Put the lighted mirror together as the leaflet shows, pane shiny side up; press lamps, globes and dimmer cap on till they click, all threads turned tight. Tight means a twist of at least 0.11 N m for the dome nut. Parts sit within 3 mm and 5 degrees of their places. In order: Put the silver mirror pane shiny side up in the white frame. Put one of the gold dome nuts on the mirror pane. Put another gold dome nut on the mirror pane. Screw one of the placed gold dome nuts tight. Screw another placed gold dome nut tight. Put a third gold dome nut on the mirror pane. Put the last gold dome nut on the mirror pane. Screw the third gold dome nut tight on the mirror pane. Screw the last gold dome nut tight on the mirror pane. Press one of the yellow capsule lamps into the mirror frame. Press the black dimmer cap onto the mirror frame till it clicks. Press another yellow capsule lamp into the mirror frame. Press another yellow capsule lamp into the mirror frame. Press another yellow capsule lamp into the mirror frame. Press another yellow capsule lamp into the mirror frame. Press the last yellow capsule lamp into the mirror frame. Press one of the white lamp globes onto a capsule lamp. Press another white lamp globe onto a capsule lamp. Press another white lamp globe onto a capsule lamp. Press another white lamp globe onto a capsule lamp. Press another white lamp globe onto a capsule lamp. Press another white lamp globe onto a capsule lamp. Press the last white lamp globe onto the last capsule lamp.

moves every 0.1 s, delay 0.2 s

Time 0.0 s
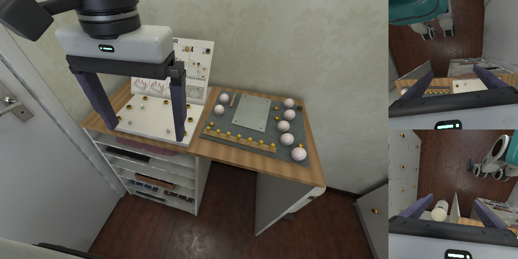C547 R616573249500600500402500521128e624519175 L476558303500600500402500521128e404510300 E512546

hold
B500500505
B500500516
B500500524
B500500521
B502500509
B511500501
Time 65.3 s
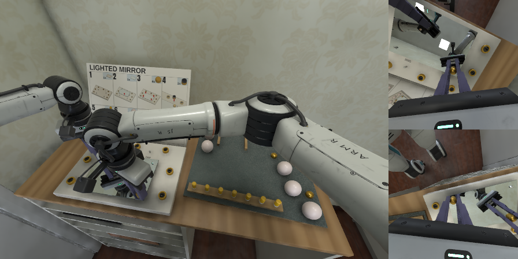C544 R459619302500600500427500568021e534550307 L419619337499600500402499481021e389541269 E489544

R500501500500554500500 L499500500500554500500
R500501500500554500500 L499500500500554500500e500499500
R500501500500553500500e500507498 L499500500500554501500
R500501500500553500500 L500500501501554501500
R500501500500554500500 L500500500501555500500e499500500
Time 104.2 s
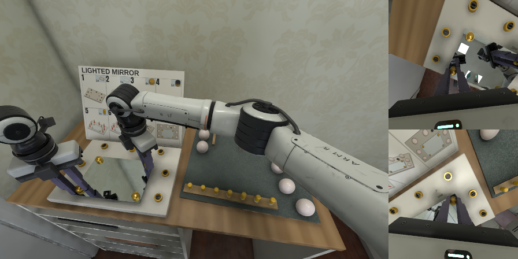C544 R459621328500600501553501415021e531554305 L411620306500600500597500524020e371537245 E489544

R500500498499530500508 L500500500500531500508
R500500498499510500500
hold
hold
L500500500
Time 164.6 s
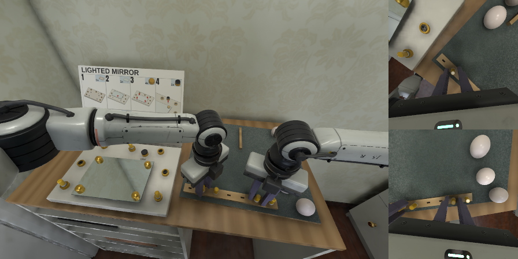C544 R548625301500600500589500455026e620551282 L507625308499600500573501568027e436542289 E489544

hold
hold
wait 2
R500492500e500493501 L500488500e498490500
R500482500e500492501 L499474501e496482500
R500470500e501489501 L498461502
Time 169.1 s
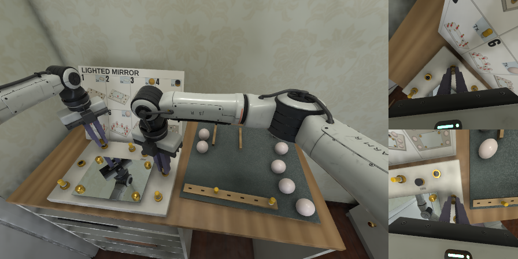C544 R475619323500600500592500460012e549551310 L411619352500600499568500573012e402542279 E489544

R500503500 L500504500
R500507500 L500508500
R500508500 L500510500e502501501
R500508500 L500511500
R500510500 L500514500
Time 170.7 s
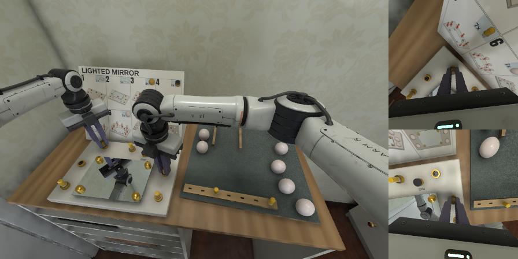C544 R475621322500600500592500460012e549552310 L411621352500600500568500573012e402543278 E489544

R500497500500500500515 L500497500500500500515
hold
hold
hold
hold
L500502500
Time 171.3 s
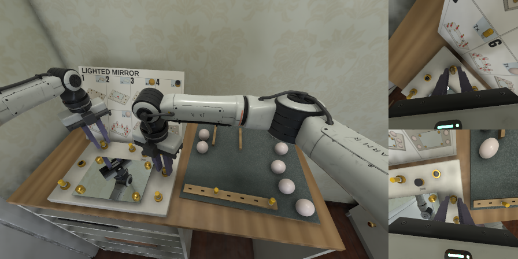C544 R475620323500600500592500460027e549552310 L411620353500600500568500573027e402543279 E489544

hold
hold
hold
hold
R500493500 L500489500
R500484500 L501477499
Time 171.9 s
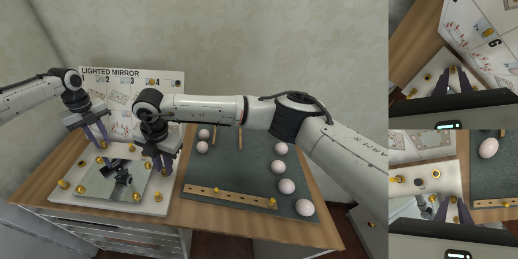C544 R475620323500600500592500460027e549552310 L411620352500600500569500573027e402543279 E489544

R503474499 L506469497
R507470498 L514469494
R514476496500502500500 L527479488500502500500e494485497
R522485494500505500500 L539492483500503500500
R530493491500507500500 L545499480499503500500
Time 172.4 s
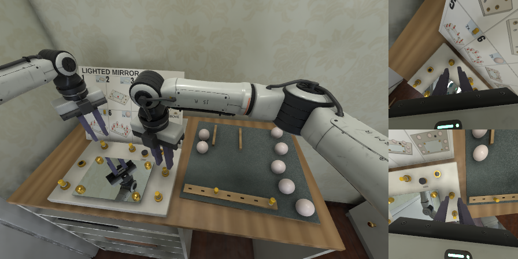C544 R478608322500600500591500459027e553546312 L417607350500600500569500572027e399535277 E489544

R537499489499508500500 L546501480499503500500
R540502489499508500500 L547501480499503500500
R540502489499508499500 L547501480500503499500e507498505
R540502488499508499500 L547502480500503499500e510496506
R540502488500508500500 L547502479499503499500
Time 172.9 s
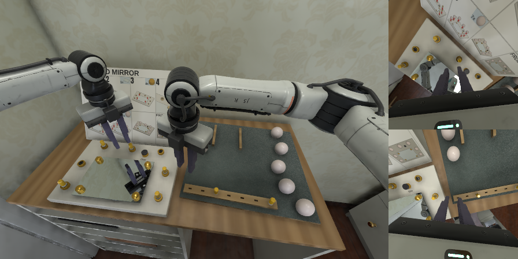C544 R498607316499600500584501446027e573547311 L443607338499600500573501568027e400534277 E489544

R540502488500508500500 L547501479499503500500
R540501489499508499500 L547501480500503500500
R540502488499508499500 L546502480500503499500
R539502488499508499500 L547502480499503499500
R539502489499508499500 L547501479499504500500e528497511
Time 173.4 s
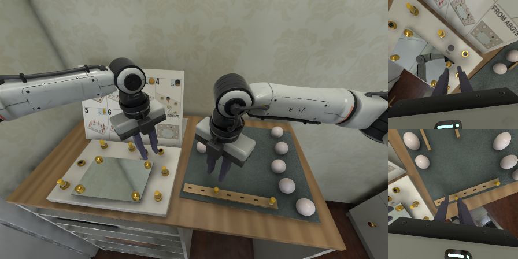C544 R520607309499600501575501434027e595547303 L469607327499600500577500564027e409533282 E489544

R540502489499508499500 L547501479500503500500
R540501488500508500500 L547501480500503499500
R540501488500508500500 L546502480500503499500
R539502489499509499500 L546501480500503500500
R537503490499509499500 L546502480500503500500e536499505
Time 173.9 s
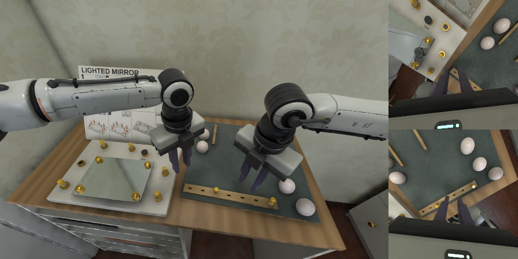C544 R542608303499600501563501423027e616546287 L495608316499600500581501559027e426533288 E489544

R532508491500507500500 L543506482500503500500
R524513493500504500500 L538510484500503499500
R514516496 L525516489
R506516498500501499500 L511519495
R502510499 L504513499
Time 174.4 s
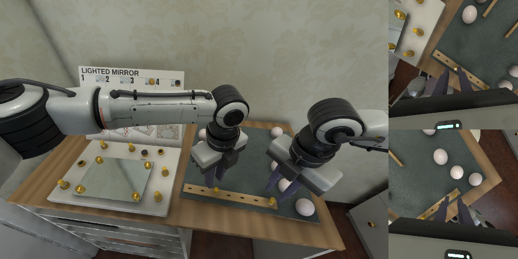C544 R557613299499600500555501416027e628544272 L516613307499600500584501555027e444536290 E489544

R501503500
hold
hold
hold
R500510500 L500510501
R500520500499499500500 L501520501
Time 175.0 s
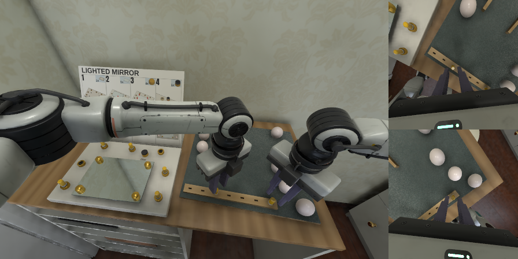C544 R558616299500600500554500416027e628544271 L517616306500600500584500555027e445538289 E489544

R500522500 L501522501
R500518500 L500519500
R500510500 L500511500
hold
L500500500
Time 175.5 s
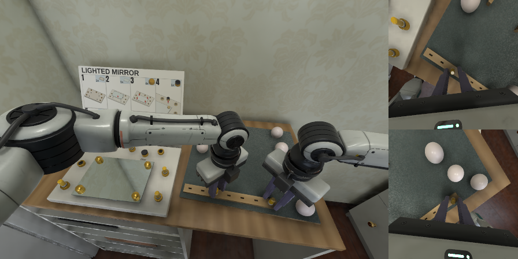C544 R558625299500600499555499416027e627547272 L517625307500600500584500555027e446544289 E489544

R500500500500500500473 L500500499500501500473
L500500500
hold
hold
hold
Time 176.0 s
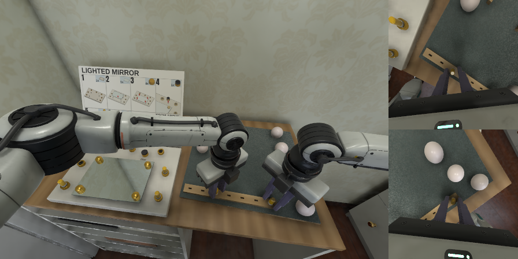C544 R558625299500600499555499416027e627547272 L517625307500600500584500554027e446544289 E489544

hold
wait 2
R500491500 L501488500e501490501
R500480500 L500475500
R500468500 L499463501
R498461501e501488502 L494457501
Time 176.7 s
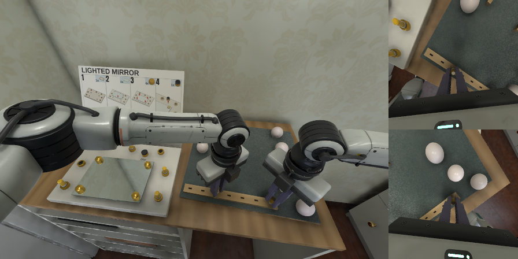C544 R558621299500600499555500416012e628546272 L517620307500600500584500554013e445540289 E489544

R491464505500500500500e494490512 L482465504
R482472509e487495523 L469477507500499501500
R471484515 L458489509
R463493519500499500500 L452496510499499500500
R460498521 L449499511e457497492
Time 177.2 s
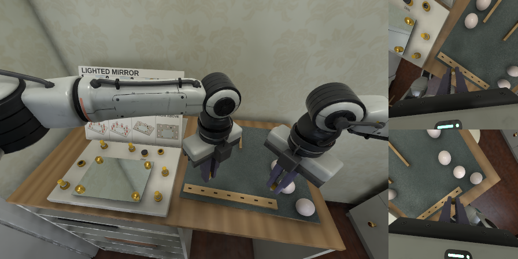C544 R550604303500600500555500416012e622542281 L505604309500600501584500555013e433531289 E489544

R460499521500499500500 L449500510e458496489
R459499521 L450499510500499501500
R459498521501499501500 L449499511
R459498521 L449498512
R459499521 L450499511500499500500
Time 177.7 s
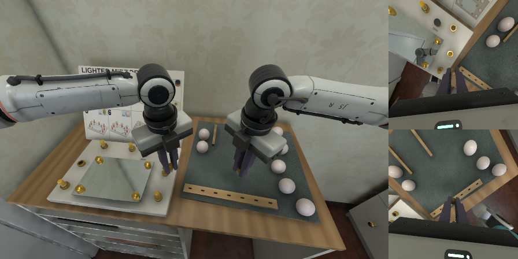C544 R528603314500600499557499418012e601545300 L477603315500600500583500556013e409531282 E489544

R459499521501499500500 L450499511e469497481
R460499521 L449499510
R460499521501499501500 L449498511500499501500
R459499522 L450499511
R459498522501499501500 L450499511500499500500
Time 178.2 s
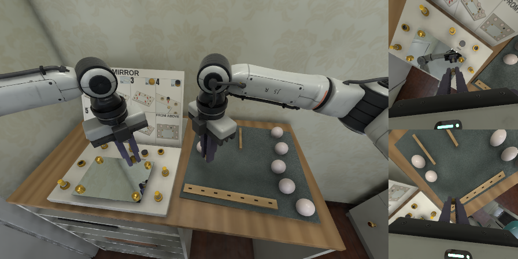C544 R505603326500600499558499418012e578545310 L448603321500600500582500557013e392531272 E489544

R459498521 L449499511
R459499521501499501500 L449499510500499501500e485498484
R460499522 L450499510500499501500
R460499522501499500500 L450498511
R461501521 L451500511500499500500
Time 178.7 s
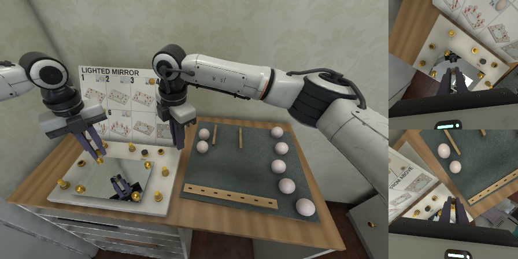C544 R482602337500600499559499419012e552542312 L420602327500600500581500558013e383532262 E489544

R468510517 L455505510
R478519513502499501500 L463512508501499501500
R489524508501499501500 L477522505e498506498
R496526504 L490528502
R499523502 L498526502
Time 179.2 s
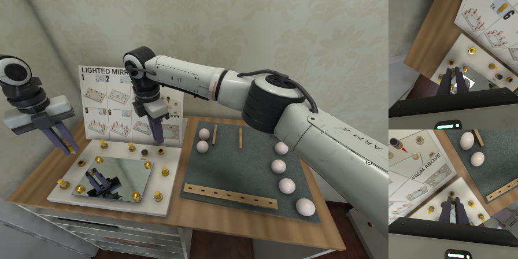C544 R468608345500600499560499420012e532543307 L399607332500600500580500560013e380535259 E489544

R500519501 L500522501
R500510500 L500512500
hold
hold
hold
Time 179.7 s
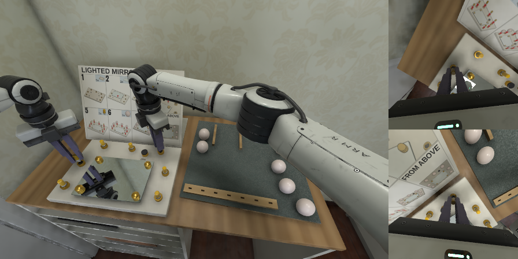C544 R467616345500600500560500420012e531547306 L398617332500600500580500560013e380538260 E489544

L500500500
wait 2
R500503501 L500503500
R500506501 L500506500
R500507501 L500506501
R500505500501500500500 L500505500
R500503500 L500503500
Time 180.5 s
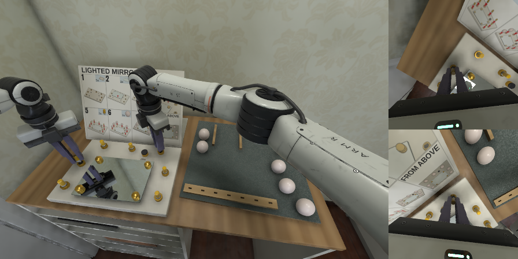C544 R467618346500600499560499420012e531548306 L398618332500600500580500560013e380539260 E489544

hold
hold
hold
R500504500 L500504500
R500507500 L500508500
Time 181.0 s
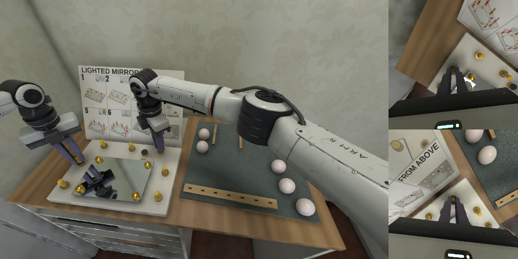C544 R467619346500600500560500420012e531548306 L398619332500600500580500560013e380540260 E489544

R500509500 L500509500
R500510500 L500508500
R500513500 L500511500499500500500
R500516500 L500514500
hold
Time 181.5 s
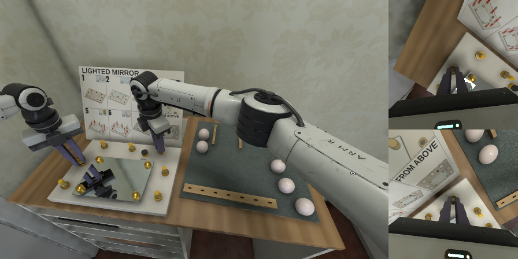C544 R467621346500600501560501420012e531549307 L398621333499600501580500560013e380541261 E489544

L499514500499500499500
hold
hold
R500511500 L499509500
R500507500 L499505500
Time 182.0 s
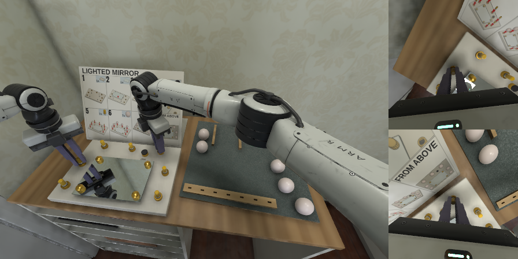C544 R467621347500600501560501420012e530549307 L397621333500600501580500560013e380541262 E489544

R500502500 L500501500
R500498500 L500498500
L500497500
R500497500
hold
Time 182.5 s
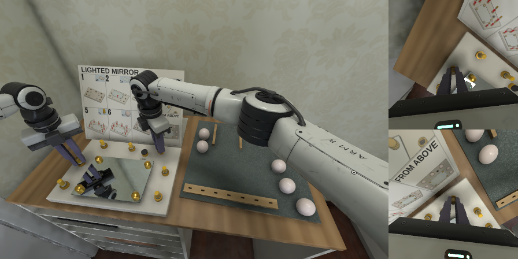C544 R468620345500600500560500420012e532549306 L398621332500600500580500560013e381541260 E489544

hold
R500497500500500500515 L500497500500500500514
hold
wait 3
R500502500 L500502500
hold
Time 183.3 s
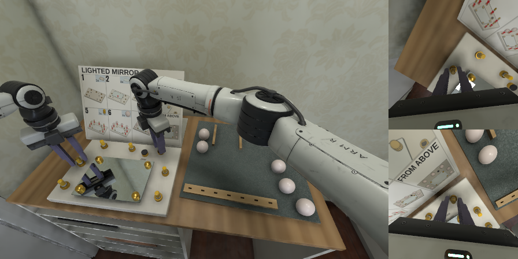C544 R467619346500600500560500420027e531548306 L398620332500600500580500560027e381540260 E489544

hold
hold
hold
R500495500 L500489500
R500488500 L500477500500500500531e498487498
R501480500 L505469498500499500500
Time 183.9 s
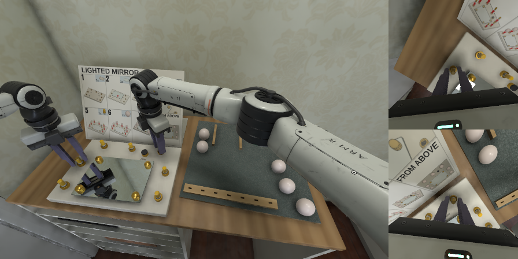C544 R467619345500600500560500420027e531548306 L398618332500600500580500560027e381540260 E489544

R503475500 L509470495500497501500
R507476498 L509479495500492502500
R513480497 L507491496500486502500
R520487495500497500500 L507496497500483503500
R526494494500493500500 L508498497500483503500
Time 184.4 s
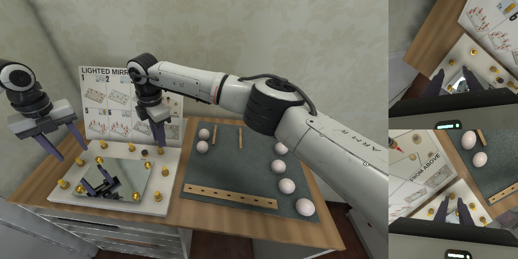C544 R471607345500600500560500420027e537543309 L401606330498600500572502569058e380534259 E489544

R530499492499492500500 L509499495500483503500
R532501491499493500500 L510499494501483503500
R533501491499493500500 L511499494501483504500e503494503
R534501492499493500500 L511500494500483504500
R533501492499494499500 L512500494500483503500
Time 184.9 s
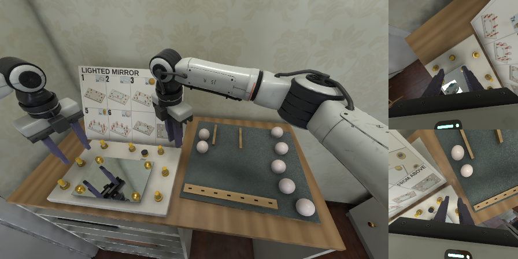C544 R487606341499600501570501429027e557544312 L407605327491600500545504589058e381532260 E489544

R532501492499494499500 L512500494500483503500
R533501491500493500500 L511499494501483503500
R534501492500493500500 L510499494501483503500
R533501492499494499500 L509500495500483503500
R532501492499494499500 L508501496500483503500
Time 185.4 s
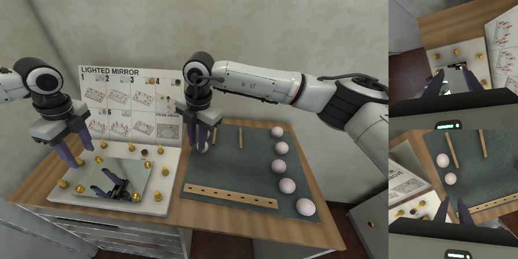C544 R506606336499600501579501439027e577545310 L413604324485599497513505599058e383531263 E489544

R531501492499494500500 L506501496501482503500
R529501492499494500500 L506501496501483503500
R522501494 L509504495500490502500
R514501496500497499500 L511507495500496501500e503499503
R507500498 L507505496
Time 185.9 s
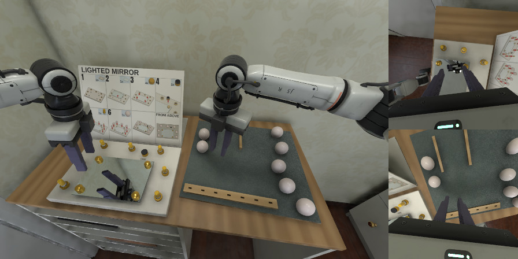C544 R520606332499600500585501447027e590545306 L416605322482598493485504599058e385531265 E489544

L503501498
hold
hold
B500500499
B500500493
B500500482
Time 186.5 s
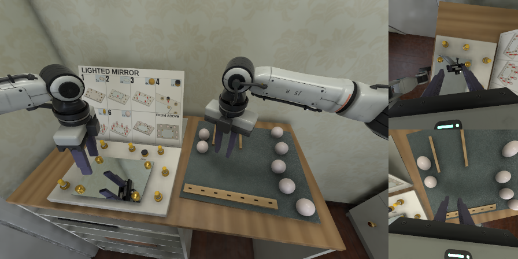C544 R523607331500600500586500448027e593545305 L419607321481598493483504598058e386532266 E489544

B500500469
L501500501 B500500457
R501500500 B500500447
L501500501 B500500439
R501500500 B500500432
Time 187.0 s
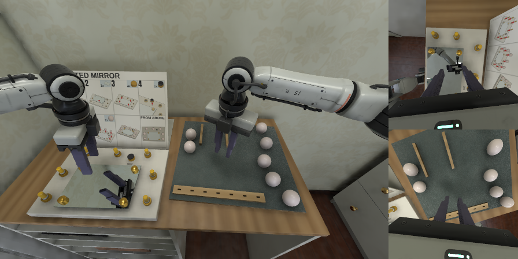C544 R523607331500600500586500448027e593545304 L419607321481598493483504598058e387532266 E489544

L501500500 B500500428
B500500426
B500500426
B500500429
B500500434
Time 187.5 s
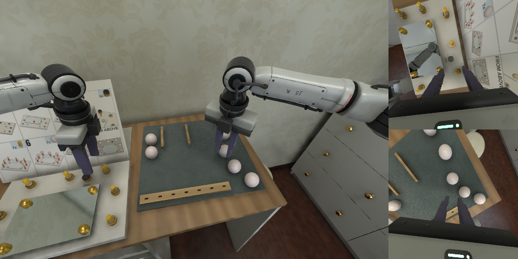C544 R524607332500600500586500448027e593545304 L419607321481598493483504598058e387532267 E489544

B500500441
B500500450
B500500460
B500500472
R499500500 L499500499 B500500485
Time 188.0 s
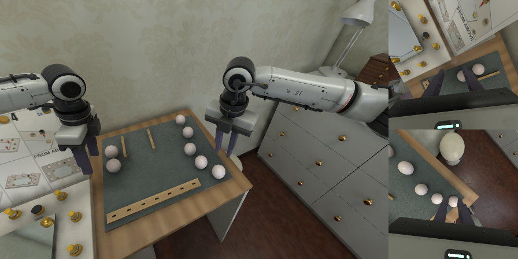C544 R523607331500600500586500448027e593545304 L419607321481598493483504598058e387532267 E489544

R498500500 L498500499
hold
hold
hold
E501500
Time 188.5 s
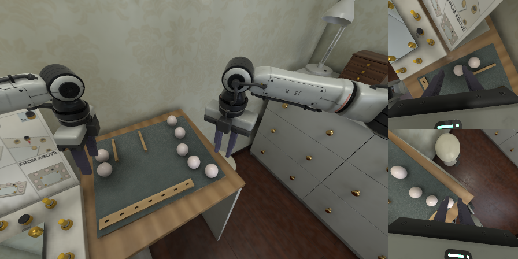C544 R523607332500600500586500448027e593545305 L419607321481598493483504598058e386532266 E489544

E516500
E544500
E577500
E602500
E610500
E598500
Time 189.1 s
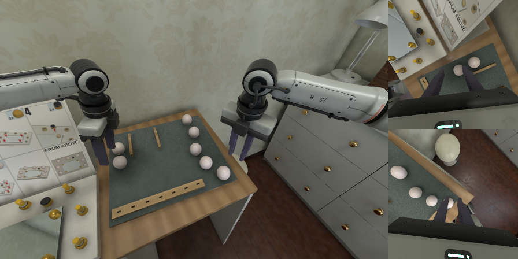C544 R544607324500600500573500431027e607545283 L440607336480598497504504600058e397532289 E501544

E569500
hold
hold
hold
hold
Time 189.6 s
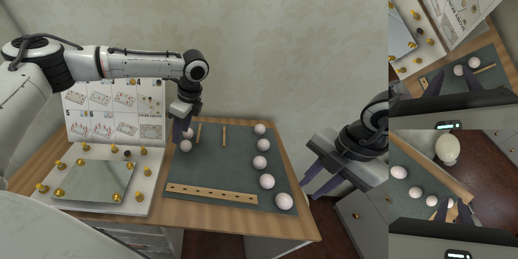C544 R580607298500600500539500408027e620545235 L489607351481598506544504590058e431532326 E525544

hold
hold
R501500498
R507500491500498500500 L501500501500498500500
R515501481500495500500 L502500501501495501500
R524501470500493500500 L504501501501492501500
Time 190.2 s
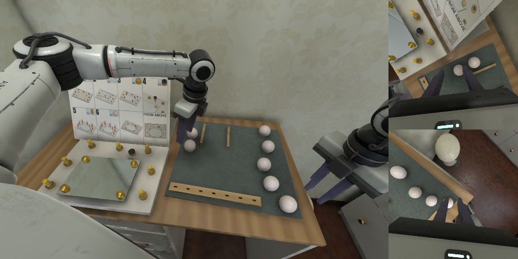C544 R582607295500600500539500408027e621545232 L491607351481598506544504590058e432532327 E526544

R530501462500491500500 L504501502502490501500
R533502459500491500500 L504502502502489502500
R533502459499491500500 L505502502502489502500
R533501459499490500500 L504503502502488502500
R533501459499490500500 L504504502502488501500
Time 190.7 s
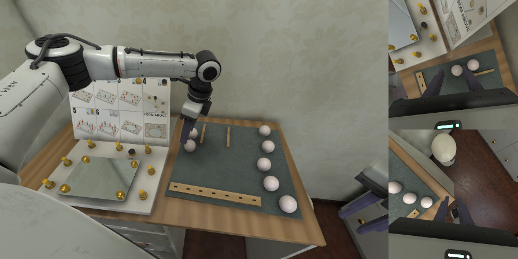C544 R598608275500600501553500415027e629544207 L493608352477597505527502596058e437532327 E526544

R532501459499491500500 L505508502501491501500
R531501460499491500500 L506511502501494501500
R526501467500492500500 L504514502
R519501477500495500500 L502513501501499500500
R510500488499497500500 L500508500
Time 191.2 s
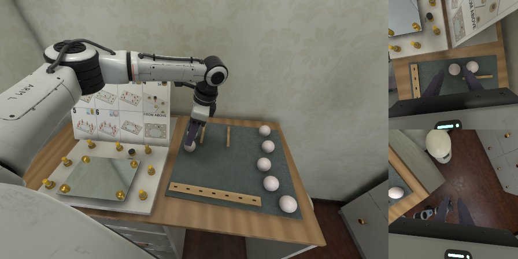C544 R614608254500600501567501426027e627540179 L495613353474597503512500599058e442535328 E526544

hold
hold
R500501500
hold
R500500500
